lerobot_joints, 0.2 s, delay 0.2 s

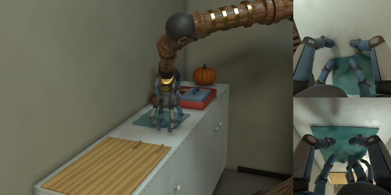R joints -51 85 113 83 106 76 6, 732 -22 857, 0 27 -96, -71 67 19, 55, tips 0 -37 179, 37 0 179, 0 37 179, -37 0 179. L joints 37 86 -123 98 78 -61 -69, 642 205 782, 0 5 -100, 70 71 4, 67, tips 0 40 179, 40 0 179, 0 -46 177, -41 0 178. Torso joints 373. Base. Camera 56 1579 1391, 43 -85 -29, -90 -44 -4
{"right_j1.pos": -50.8, "right_j2.pos": 85.0, "right_j3.pos": 112.7, "right_j4.pos": 83.4, "right_j5.pos": 106.1, "right_j6.pos": 76.2, "right_j7.pos": 6.0, "right_grip.pos": 28, "right_thumb_x.pos": 0.0, "right_thumb_y.pos": -37.3, "right_thumb_z.pos": 179.1, "right_index_x.pos": 36.8, "right_index_y.pos": 0.2, "right_index_z.pos": 178.7, "right_middle_x.pos": -0.1, "right_middle_y.pos": 37.0, "right_middle_z.pos": 178.9, "right_ring_x.pos": -36.6, "right_ring_y.pos": -0.3, "right_ring_z.pos": 178.9, "left_j1.pos": 37.5, "left_j2.pos": 85.6, "left_j3.pos": -123.3, "left_j4.pos": 98.1, "left_j5.pos": 77.8, "left_j6.pos": -60.5, "left_j7.pos": -68.6, "left_grip.pos": 34, "left_thumb_x.pos": 0.0, "left_thumb_y.pos": 40.5, "left_thumb_z.pos": 178.5, "left_index_x.pos": 40.5, "left_index_y.pos": 0.0, "left_index_z.pos": 178.8, "left_middle_x.pos": -0.1, "left_middle_y.pos": -45.9, "left_middle_z.pos": 177.3, "left_ring_x.pos": -41.4, "left_ring_y.pos": -0.3, "left_ring_z.pos": 178.2, "t1.pos": 373.1, "forward.pos": 0.0, "left.pos": 0.0, "turn_left.pos": 0.0}

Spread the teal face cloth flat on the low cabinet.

{"right_j1.pos": -50.7, "right_j2.pos": 85.0, "right_j3.pos": 112.7, "right_j4.pos": 83.4, "right_j5.pos": 106.1, "right_j6.pos": 76.2, "right_j7.pos": 6.0, "right_grip.pos": 28, "right_thumb_x.pos": 0.0, "right_thumb_y.pos": -37.4, "right_thumb_z.pos": 178.6, "right_index_x.pos": 36.9, "right_index_y.pos": 0.2, "right_index_z.pos": 179.4, "right_middle_x.pos": -0.2, "right_middle_y.pos": 37.4, "right_middle_z.pos": 179.0, "right_ring_x.pos": -36.1, "right_ring_y.pos": -0.3, "right_ring_z.pos": 178.4, "left_j1.pos": 38.1, "left_j2.pos": 85.7, "left_j3.pos": -123.5, "left_j4.pos": 98.8, "left_j5.pos": 77.5, "left_j6.pos": -60.5, "left_j7.pos": -68.4, "left_grip.pos": 32, "left_thumb_x.pos": 0.0, "left_thumb_y.pos": 41.0, "left_thumb_z.pos": 178.5, "left_index_x.pos": 41.0, "left_index_y.pos": 0.0, "left_index_z.pos": 178.6, "left_middle_x.pos": -0.1, "left_middle_y.pos": -41.7, "left_middle_z.pos": 178.5, "left_ring_x.pos": -44.3, "left_ring_y.pos": 0.0, "left_ring_z.pos": 178.9, "t1.pos": 373.1, "forward.pos": 0.0, "left.pos": 0.0, "turn_left.pos": 0.0}
